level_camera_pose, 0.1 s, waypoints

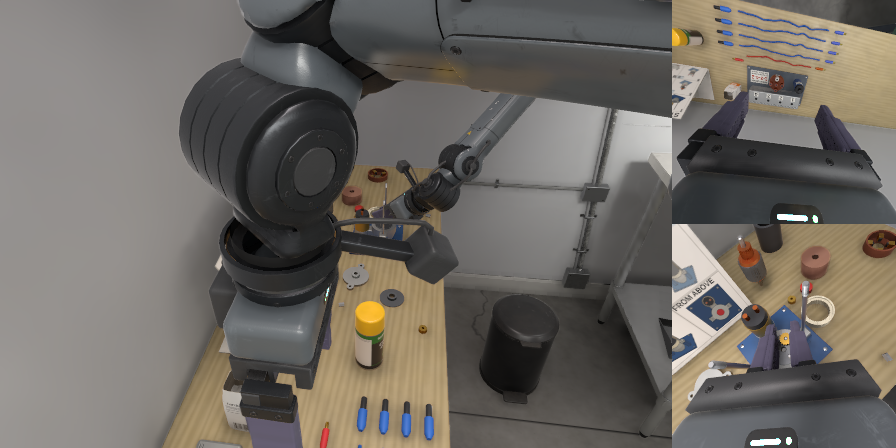R 96 718 989, -55 65 53, 69 0 73, 19. L -37 318 213, 0 100 0, -17 0 -99, 94. Base. Camera 797, -2 60 80, 100 3 0
R524680497445565553569500573019 L491579303500600500483500401094 B500500500

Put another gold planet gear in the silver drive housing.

R527676494
